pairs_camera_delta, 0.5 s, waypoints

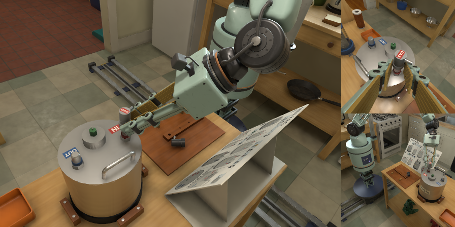R -93 20 618, -77 41 48, 9 -68 73, 30. Camera 720, 9 -72 -69

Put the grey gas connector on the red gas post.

position x=-1 y=+10 z=+10 rotation rx=+1.0 ry=+0.5 rz=-0.3 grip=-30
